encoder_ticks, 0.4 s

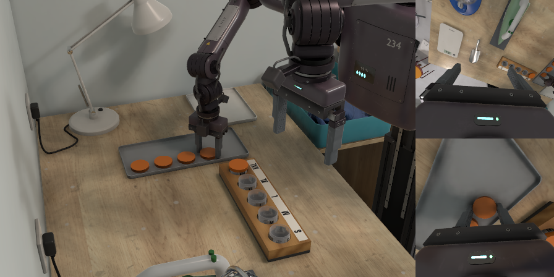R joints 63 92 -97 111 -57 -11 -100, 304 -442 818, 0 0 -100, -43 91 0, 55. L joints 145 6 -146 64 -85 67 122, 558 179 1269, 0 0 -100, 0 -100 0, 110. Torso joints 764. Base. Camera 1148 722 1774, -49 -68 -53, -81 59 -1
2763,3098,940,3308,1402,1927,911,55,3692,2115,386,2772,1084,2807,3433,110,764,0,0,2048

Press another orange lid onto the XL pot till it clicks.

2828,3155,1000,3383,1278,1955,947,46,3694,2107,376,2765,1082,2818,3425,110,762,0,0,2048
